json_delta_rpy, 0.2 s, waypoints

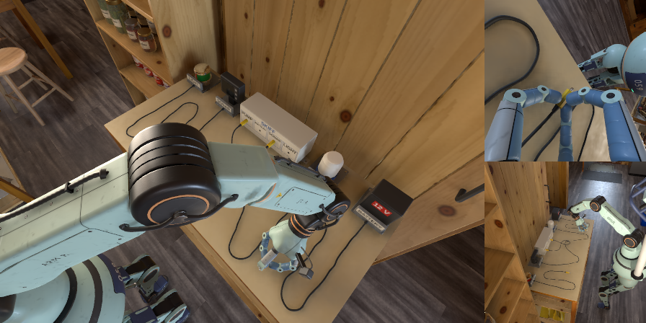R 371 -281 864, -59 4 -80, -33 90 29, 10, tips 0 -15 132, 9 5 131, -12 9 132. Base. Camera 242 -315 1553, 38 37 -85, 72 -70 1

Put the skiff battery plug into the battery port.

{"arm": {"position": {"x": 0.2, "y": -0.1, "z": 6.3}, "rotation": {"roll": 0.0, "pitch": 0.1, "yaw": 0.0}, "grip": 0.00, "thumb": {"thumb_x": 0.0, "thumb_y": 5.9, "thumb_z": -4.0}, "index": {"index_x": -2.8, "index_y": -2.0, "index_z": -0.9}, "middle": {"middle_x": 6.8, "middle_y": -6.5, "middle_z": -4.6}}, "base": {"forward": 0.2, "left": 0.0, "turn_left": 0.0}}
